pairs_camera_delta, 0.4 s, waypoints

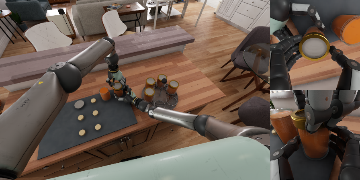R -121 9 844, -78 -42 47, 62 -63 47, 62, tips 0 -40 145, 23 40 146, 0 40 146, -23 40 146. L -128 -33 797, 0 60 80, -99 -8 6, 67, tips 0 41 145, 23 -37 146, 0 -43 147, -23 -37 146. Base. Camera 737, 0 -59 -80

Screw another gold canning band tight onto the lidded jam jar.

R: position x=+0 y=+0 z=+0 rotation rx=+0.0 ry=+0.0 rz=-0.1 grip=-15 thumb thumb_x=+0 thumb_y=+30 thumb_z=-8 index index_x=+0 index_y=-17 index_z=-3 middle middle_x=+0 middle_y=-18 middle_z=-3 ring ring_x=+0 ring_y=-18 ring_z=-3 | L: position x=+1 y=-1 z=+0 rotation rx=+0.3 ry=+26.5 rz=+35.5 grip=-15 thumb thumb_x=+0 thumb_y=-19 thumb_z=-3 index index_x=+0 index_y=+9 index_z=-1 middle middle_x=+0 middle_y=+14 middle_z=-2 ring ring_x=+0 ring_y=+8 ring_z=-1 | base forward=+0 left=+0 turn_left=+0.0
